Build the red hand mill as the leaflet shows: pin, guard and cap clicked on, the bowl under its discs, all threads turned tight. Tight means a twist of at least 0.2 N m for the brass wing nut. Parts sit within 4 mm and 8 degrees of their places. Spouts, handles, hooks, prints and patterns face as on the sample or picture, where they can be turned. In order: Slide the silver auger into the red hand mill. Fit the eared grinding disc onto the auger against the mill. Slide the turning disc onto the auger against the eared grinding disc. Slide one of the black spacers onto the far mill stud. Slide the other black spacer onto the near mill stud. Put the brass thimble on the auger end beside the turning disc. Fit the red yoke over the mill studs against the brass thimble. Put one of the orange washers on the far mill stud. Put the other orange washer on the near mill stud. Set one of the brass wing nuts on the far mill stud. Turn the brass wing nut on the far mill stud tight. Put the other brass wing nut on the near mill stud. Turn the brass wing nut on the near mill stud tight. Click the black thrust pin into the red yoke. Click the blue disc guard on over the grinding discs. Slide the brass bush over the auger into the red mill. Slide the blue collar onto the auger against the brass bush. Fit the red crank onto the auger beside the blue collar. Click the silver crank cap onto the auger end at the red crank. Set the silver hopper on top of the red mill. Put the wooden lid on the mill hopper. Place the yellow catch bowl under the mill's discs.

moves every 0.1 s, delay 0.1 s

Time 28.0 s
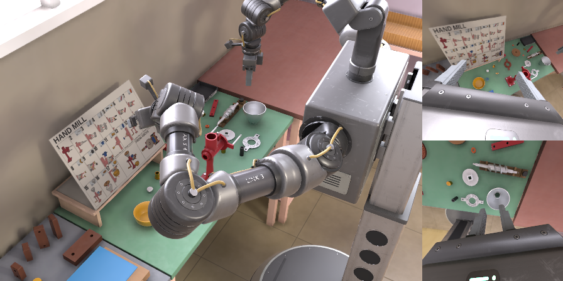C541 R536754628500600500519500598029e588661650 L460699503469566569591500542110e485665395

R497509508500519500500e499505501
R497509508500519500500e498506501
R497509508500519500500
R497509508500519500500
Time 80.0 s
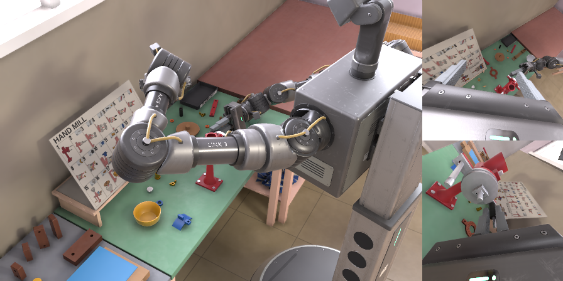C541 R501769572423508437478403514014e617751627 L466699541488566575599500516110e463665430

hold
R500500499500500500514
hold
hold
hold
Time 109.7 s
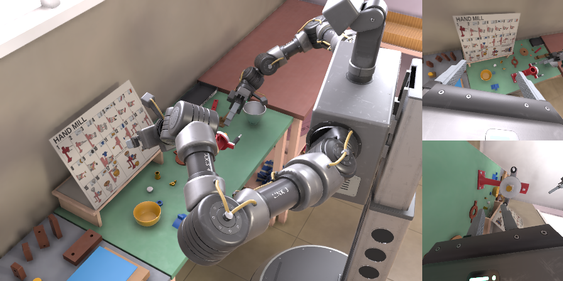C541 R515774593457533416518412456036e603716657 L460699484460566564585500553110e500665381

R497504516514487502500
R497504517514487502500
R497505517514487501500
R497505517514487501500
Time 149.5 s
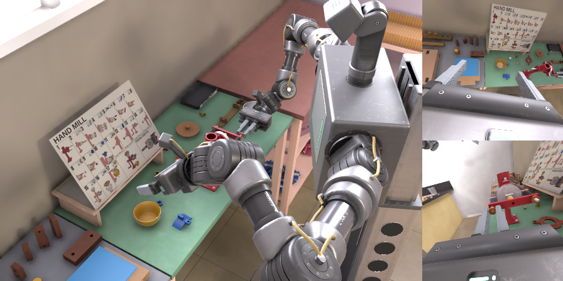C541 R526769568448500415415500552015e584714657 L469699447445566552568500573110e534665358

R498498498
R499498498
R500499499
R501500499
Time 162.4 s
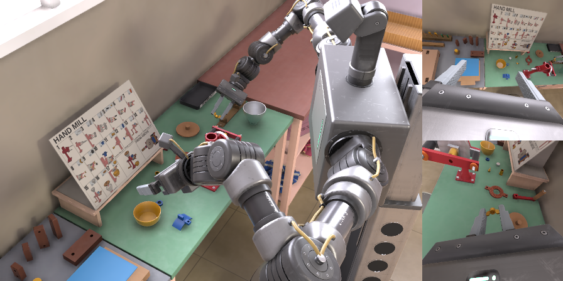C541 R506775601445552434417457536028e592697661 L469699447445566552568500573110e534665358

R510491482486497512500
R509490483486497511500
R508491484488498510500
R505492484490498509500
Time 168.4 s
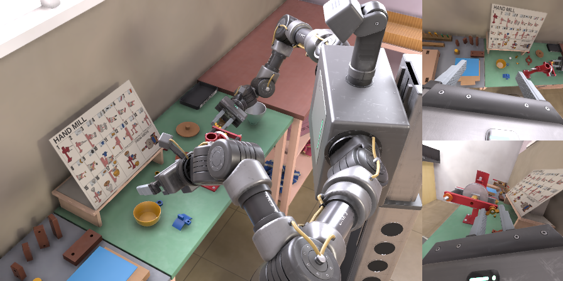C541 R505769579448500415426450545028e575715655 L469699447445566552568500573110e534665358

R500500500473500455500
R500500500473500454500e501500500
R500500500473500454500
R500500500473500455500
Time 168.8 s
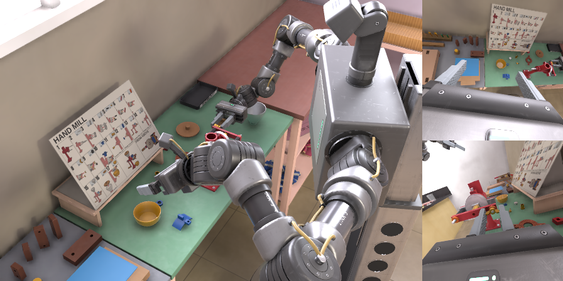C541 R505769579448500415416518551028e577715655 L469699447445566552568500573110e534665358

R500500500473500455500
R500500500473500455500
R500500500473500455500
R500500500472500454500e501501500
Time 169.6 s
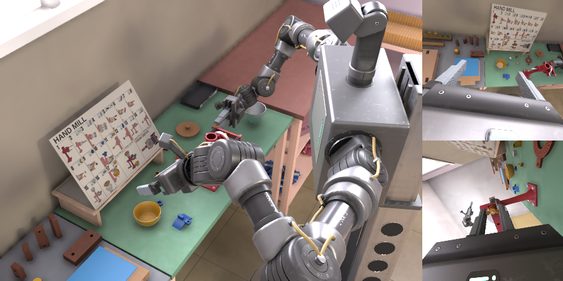C541 R505769579448500415515598491028e580716656 L469699447445566552568500573110e534665358

R500501500472500454500
R500501500473500455500e500500500
R500501500473500454500
R500501500472500454500
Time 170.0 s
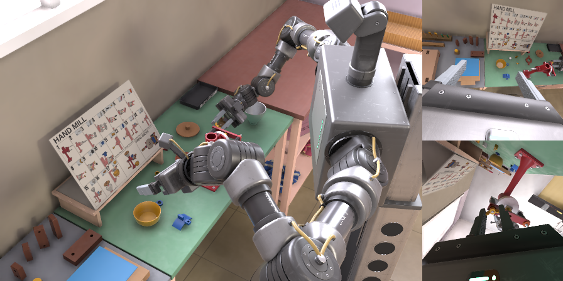C541 R505769579448500415575548455028e581717656 L469699447445565552568500573110e534665358

R500501500473500455500
R500501500473500454500
R500501500472500454500
R500501500473500454500
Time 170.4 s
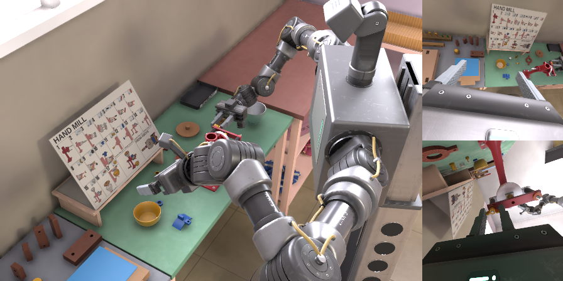C541 R505769579448500415584482449028e582718656 L469699447445566552568500573110e534665358

R501501500473500454500e500500500
R501501500473500454500
R501501500473500454500
R501501500472500454500
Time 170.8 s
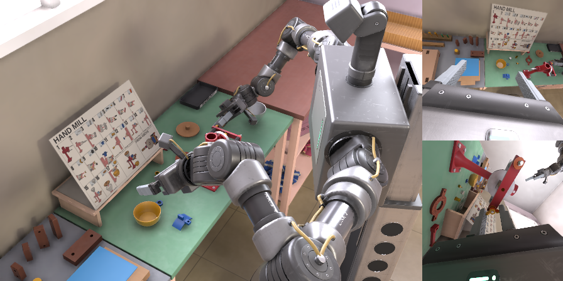C541 R505769579448500415541412475028e583718655 L469699447445566552568500573110e534665358

R501501500472500454500
R501500500475500458500
R501500500484500474500
R501500500494500490500
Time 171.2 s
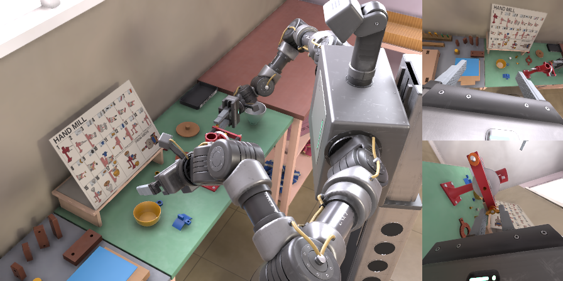C541 R505769579448500415481403512028e584720655 L469699447445566552568500573110e534665358

hold
hold
R501500500500500500511
hold
hold
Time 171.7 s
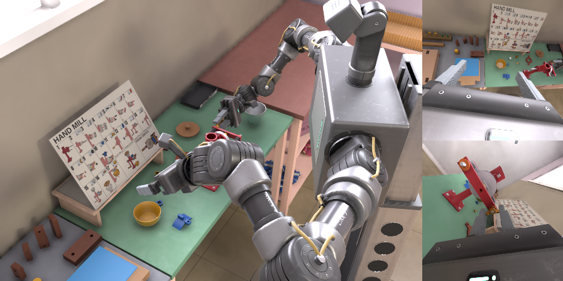C541 R505769579448500415477404514028e584720655 L469699447445566552568500573110e534665358

hold
hold
hold
R500500500511500519500
R500500500522500537500e495498500
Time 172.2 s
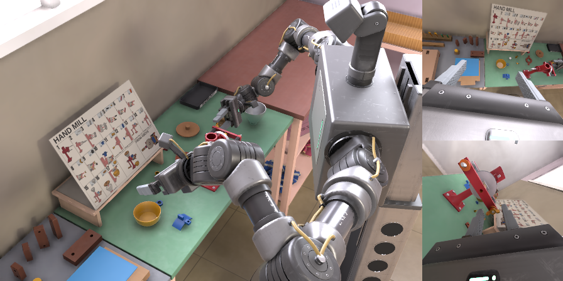C541 R505769579448500415477404514039e585719655 L469699447445566552568500573110e534665358

R500500500527500544500
R500499500527500544500
R500500500527500545500
R500500500527500545500
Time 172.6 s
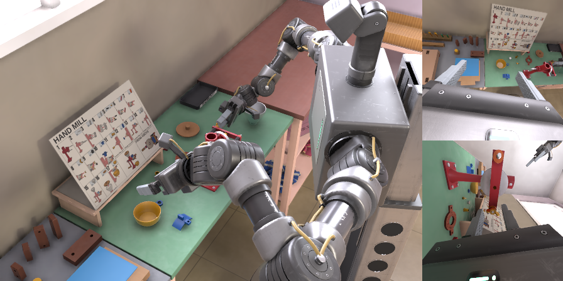C541 R505769579448500415535409479039e583719655 L469699447445566552568500573110e534665358

R500500500527500545500
R500500500527500545500e494497500
R500500500527500545500
R500500500527500544500
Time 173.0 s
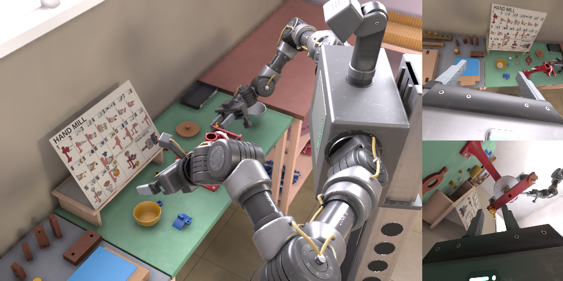C541 R505769579448500415580464452039e582718655 L469699447445566552568500573110e534665358

R500500500527500545500
R500499500527500545500
R500500500527500545500
R500500500527500545500
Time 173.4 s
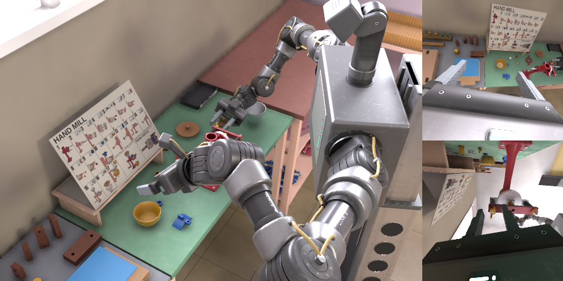C541 R505769579448500414579539452039e581717655 L469699447445566552568500573110e534665358

R500500500527500545500
R500500500527501544500e495497500
R501500500527501544500
R500499500527500545500
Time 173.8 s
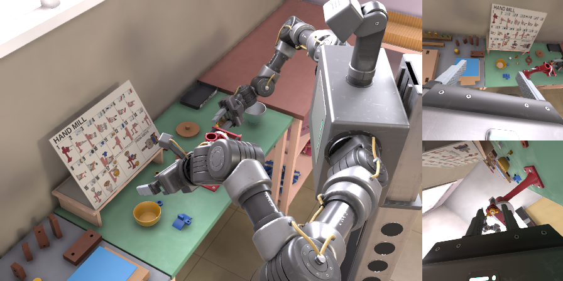C541 R505769579448500415533592480039e580717656 L469699447445566552568500573110e534665358

R500500500527499545500
R500500500527500545500
R500500500527500545500
R500500500525500542500e495497500
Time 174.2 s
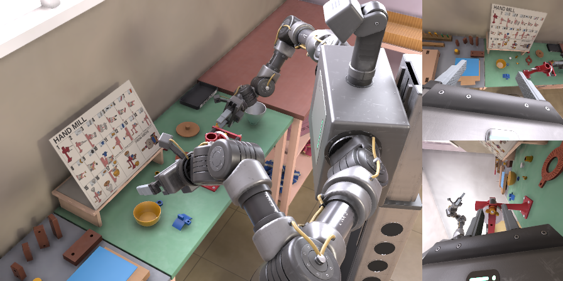C541 R505769579448500415468593519039e579716656 L469699447445566552568500573110e534665358

R500500500516500526500
R500500500506500510500
hold
hold
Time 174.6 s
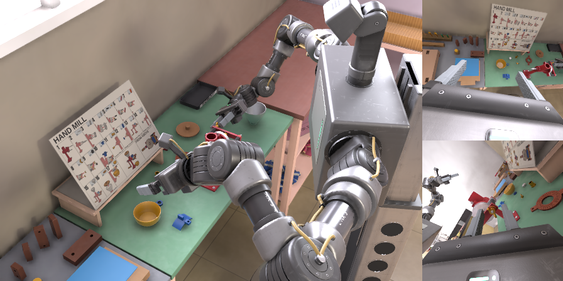C541 R505769579448500415436566539039e577715656 L469699447445566552568500573110e534665358

R500500500500500500468
hold
hold
hold
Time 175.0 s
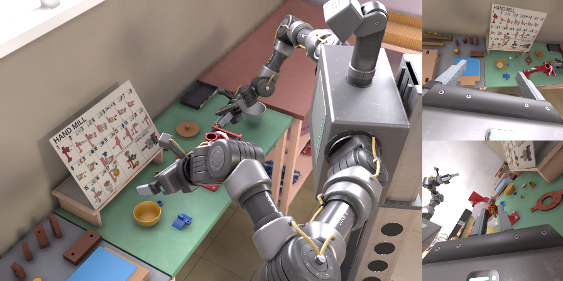C541 R505769579448500415436566539016e577715655 L469699447445566552568500573110e534665358

R500500500
hold
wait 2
R500500500489500481500
R500500500477500463500
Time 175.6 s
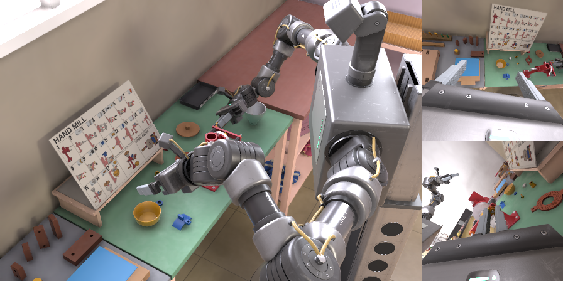C541 R505769579448500415437568538012e577715656 L469699447445566552568500573110e534665358

R500500500473500455500
R500500500473500455500
R500500500473500455500
R500500500473500455500
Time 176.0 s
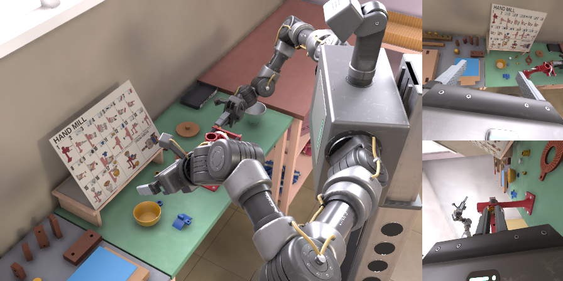C541 R505769579448500415495600503012e579716656 L469699447445566552568500573110e534665358

R500500500473500455500e500500500
R500500500473500455500
R500500500473500455500
R500501500473500455500
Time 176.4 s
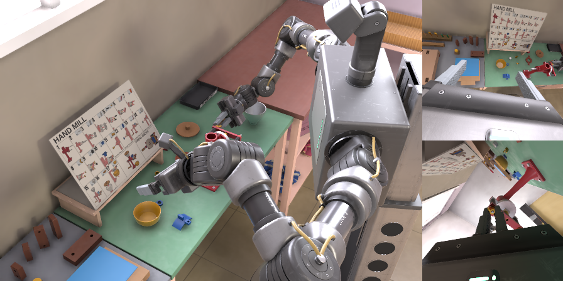C541 R505769579448500415556575466012e580717656 L469699447445566552568500573110e534665358

R500501500473500455500
R500501500473500455500
R500501500473500455500
R500501500473500455500e500500500
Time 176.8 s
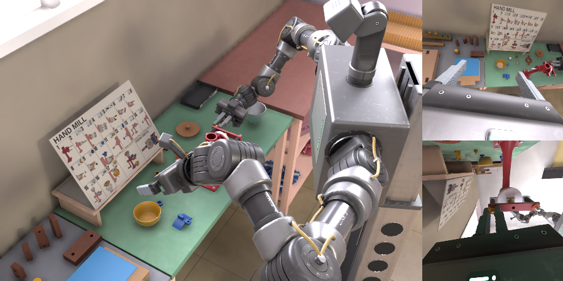C541 R505769579448500415585499448012e582718655 L469699447445566552568500573110e534665358

R500501500473500455500
R500501500473499455500
R500501500472500454500
R501501500473500455500
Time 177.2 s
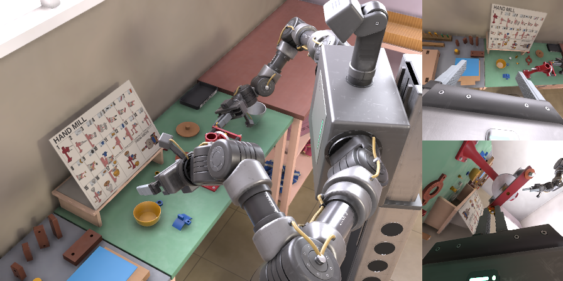C541 R505769579448500415566436460012e582718655 L469699447445566552568500573110e534665358

R501501500473500455500
R501501500473500455500
R501500500473500455500e500500500
R501500500475500458500
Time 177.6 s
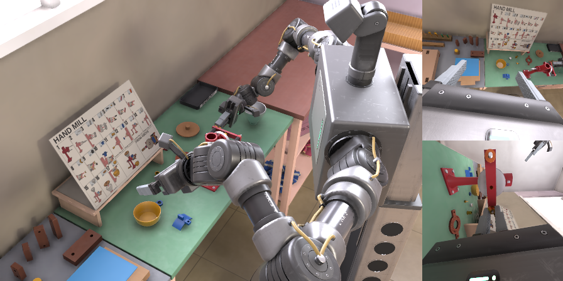C541 R505769579448500415508400495012e584719655 L469699447445566552568500573110e534665358

R501500500484500474500
R501500500494500491500
hold
hold
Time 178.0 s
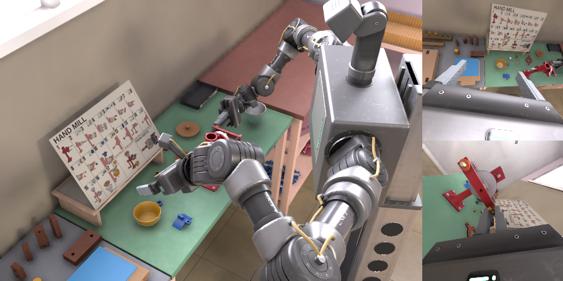C541 R505769579448500415477404514012e584719655 L469699447445566552568500573110e534665358

R501500500500500500527
hold
hold
hold
hold
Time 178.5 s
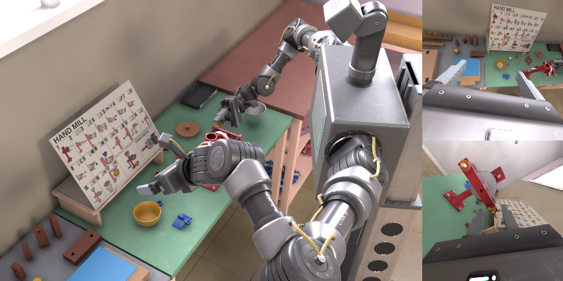C541 R505769579448500415476404514039e584719655 L469699447445566552568500573110e534665358

hold
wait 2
R500500500511500519500
R500500500523500538500
R500500500527500546500
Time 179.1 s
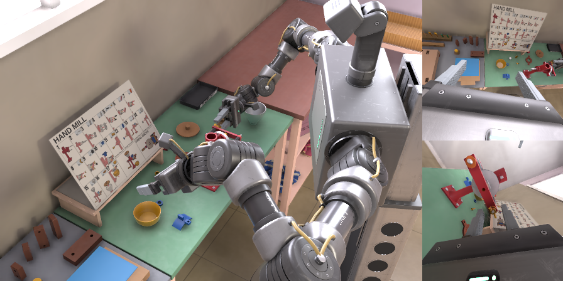C541 R505769579448500415495400503039e584719655 L469699447445566552568500573110e534665358

R500500500528500546500
R500500500528500546500
R500499500528500546500e494495501
R500500500528500547500
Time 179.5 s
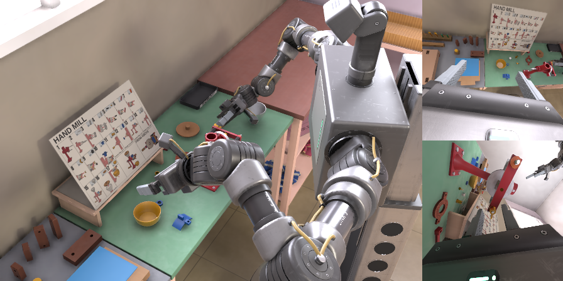C541 R505769579448500415563433462039e583718655 L469699447445566552568500573110e534665358

R499500500528500547500
R500500500528500545500
R500499500528500546500
R500500500528500547500
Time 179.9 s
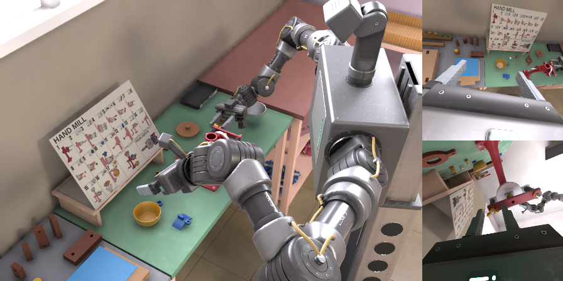C541 R505769579448500415585496448039e582718656 L469699447445566552568500573110e534665358

R500500500528500546500
R500500500527500545500
R500500500528500547500e495497500
R500500500528500547500
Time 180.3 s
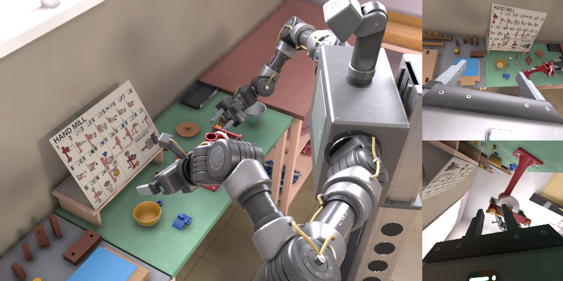C541 R505769579448500414562569462039e581717656 L469699447445566552568500573110e534665358

R500500500528500546500
R501500500528500546500
R500499500527500546500
R500500500527500546500
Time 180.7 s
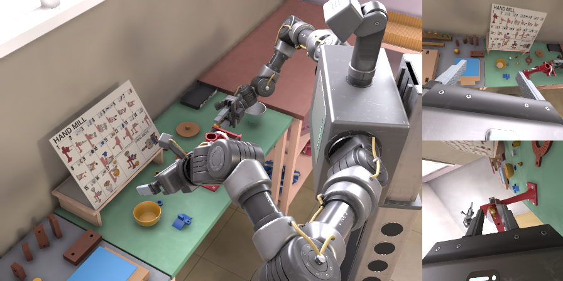C541 R505769579448500415501600500039e579716656 L469699447445566552568500573110e534665358

R500500500528500546500e495497500
R500500500528500547500
R500500500528500547500
R500500500528500546500
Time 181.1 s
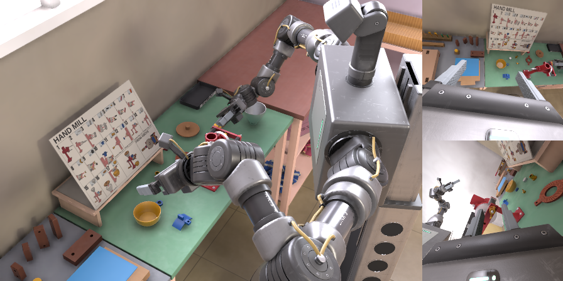C541 R505769579448500414439570537039e578716656 L469699447445566552568500573110e534665358

R500500500527500546500
R501500500527500546500e494499499
R500500500528500547500
R500499500528500546500
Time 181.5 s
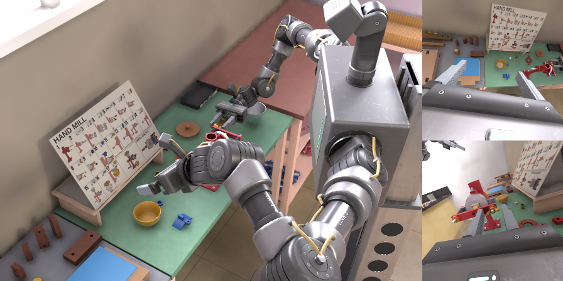C541 R505769579448500415415498552039e576715655 L469699447445566552568500573110e534665358

R500500499526500542500
R500500500516500527500
R500500500506500511500
hold
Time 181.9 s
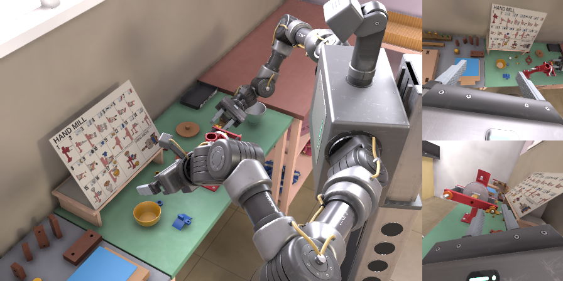C541 R505769579448500415429444543039e575714655 L469699447445566552568500573110e534665358

hold
R500500500500500499468
hold
hold
hold
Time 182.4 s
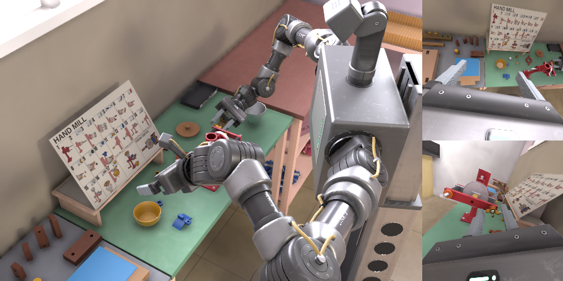C541 R505769579448500415429444543027e575714655 L469699447445566552568500573110e534665358

hold
hold
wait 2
R500500500488500481500
R500500500477500462500
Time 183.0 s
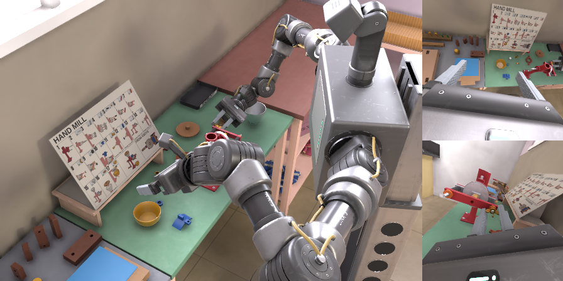C541 R505769579448500415428447544026e575714655 L469699447445566552568500573110e534665358

R500500500473500455500e501500500
R500500500472500454500
R500500500472500454500
R500500500472500454500
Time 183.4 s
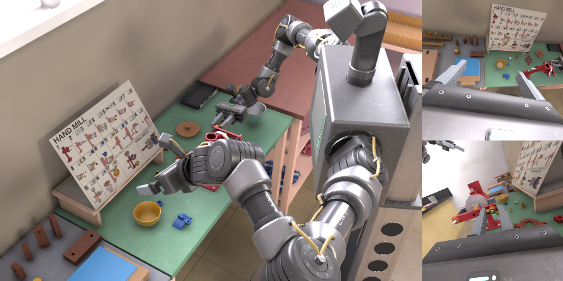C541 R505769579448500415417522551026e576715655 L469699447445566552568500573110e534665358

R500500500472500454500
R500500500472500454500
R500500500473500454500
R500500500472500454500e500500500
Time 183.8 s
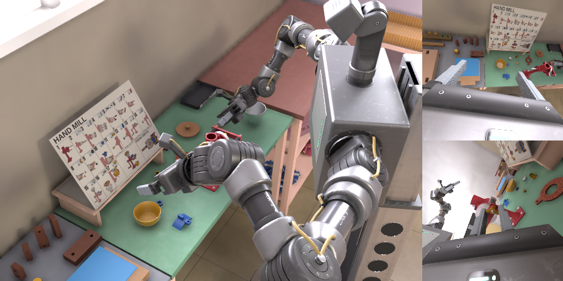C541 R505769579448500415455585528026e578716655 L469699447445566552568500573110e534665358

R500500500472500454500
R500500500472500454500
R500500500472500454500
R500500501472500454500
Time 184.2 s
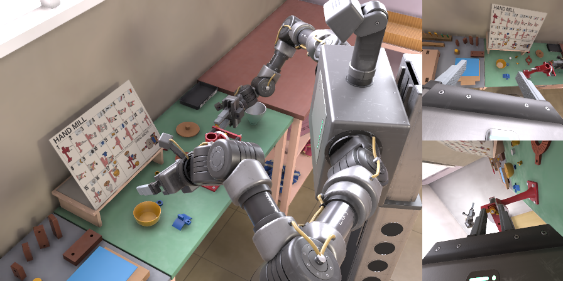C541 R505769579448500415520597488026e579716656 L469699447445566552568500573110e534665358

R500501501472500453500
R500501500472500454500
R500501500472500454500e500501500
R500501500472500453500
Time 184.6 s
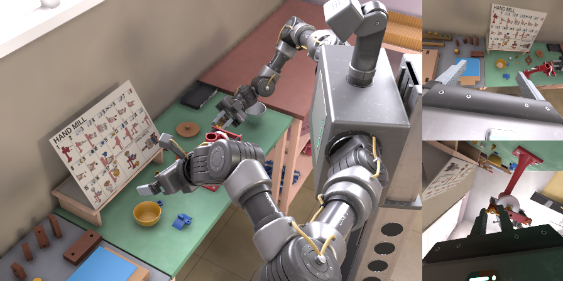C541 R505769579448500415573551455026e581717655 L469699447445566552568500573110e534665357

R501500500472499453500
R500500500473500454500
R500500500473500454500
R500500500472500453495
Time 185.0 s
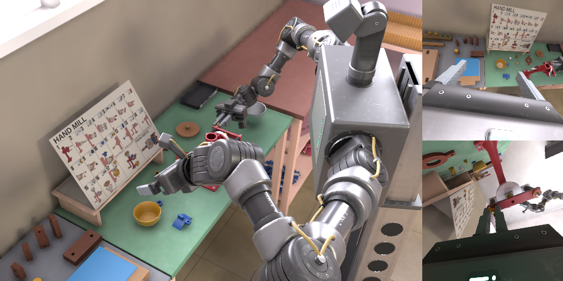C541 R505769579448500414583474450012e582718655 L469699447445566552568500573110e534665358

R500500500472500454500
R500500501472500454500e500500500
R500500501472500454500
R500500501473500454500
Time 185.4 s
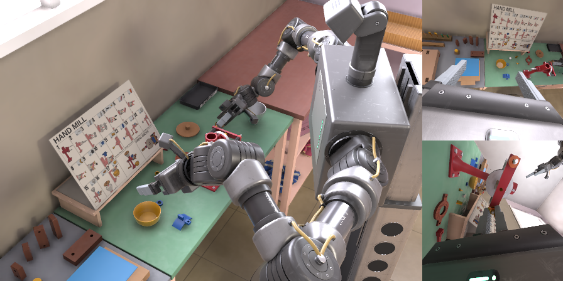C541 R505769579448500414541413475012e583719655 L469699447445565552568500573110e534665358

R500500501472500454500
R500500501474500457500
R500500501484500473500
R500501501494500490500
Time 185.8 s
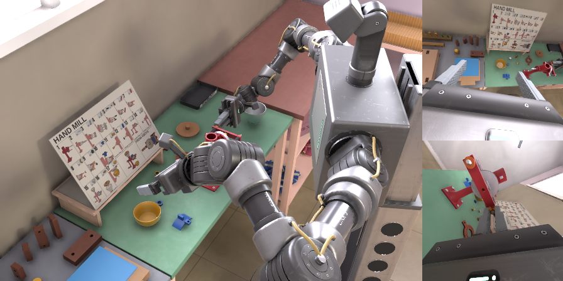C541 R505769579448500414481403512012e584719655 L469699447445566552568500573110e534665358

hold
hold
R500501501500500500527
hold
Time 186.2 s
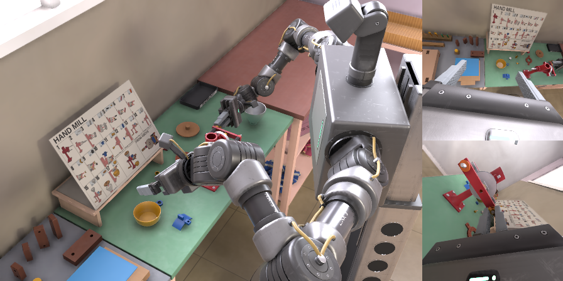C541 R505769579448500414477404514012e584719655 L469699447445565552568500573110e534665358

hold
hold
hold
hold
R500499500512500519500
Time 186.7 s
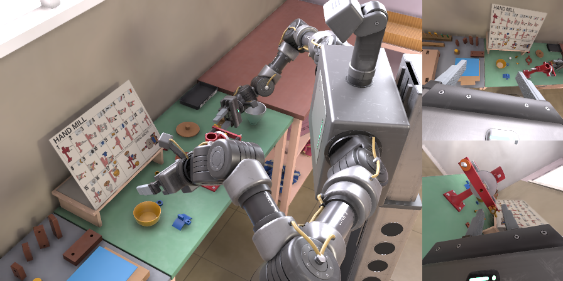C541 R505769579448500414477404514039e584720655 L469699447445566552568500573110e534665358

R500499500523500538500
R500500500527500546500e495498500
R500500500528500547500
R500500500528500546500
